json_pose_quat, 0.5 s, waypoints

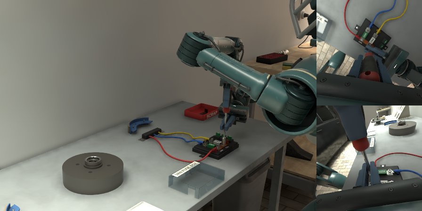R 376 4 102, -18 94 -30, 98 19 0, 7. L 376 1 195, 0 0 -100, 38 -93 0, 34. Base. Camera -339 1278 652, 60 -74 -31, -77 -64 2
{"right": {"position": [0.376, 0.004, 0.102], "rotation": [0.456, -0.514, -0.620, -0.379], "gripper": 0.007}, "left": {"position": [0.376, 0.001, 0.195], "rotation": [0.001, -0.981, -0.192, -0.003], "gripper": 0.034}, "base": [0.000, 0.000, 0.000]}

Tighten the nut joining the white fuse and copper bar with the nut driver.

{"left": {"rotation": [-0.001, -0.934, 0.356, -0.004], "gripper": 0.001}}
